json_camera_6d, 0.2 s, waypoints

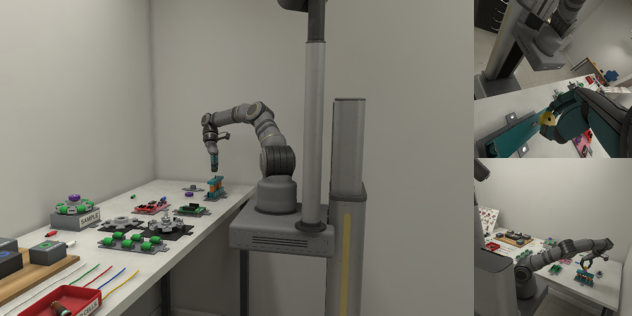R -94 44 1654, 0 99 16, 8 16 -98, 19, tips 12 22 104, 20 55 105, 5 54 105. Base. Camera 436, 0 -99 -16
{"arm": {"position": [-0.094, 0.044, 1.654], "rotation": [0.997, -0.016, 0.080, 0.082, 0.159, -0.984], "gripper": 0.019, "thumb": [0.012, 0.022, 0.104], "index": [0.020, 0.055, 0.105], "middle": [0.005, 0.054, 0.105]}, "base": [0.000, 0.000, 0.000]}

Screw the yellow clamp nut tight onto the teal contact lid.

{"arm": {"position": [-0.090, 0.053, 1.659], "rotation": [0.992, -0.028, 0.123, 0.126, 0.159, -0.979], "gripper": 0.004, "thumb": [0.014, 0.040, 0.098], "index": [0.018, 0.045, 0.102], "middle": [0.005, 0.046, 0.102]}, "base": [0.000, 0.000, 0.000]}
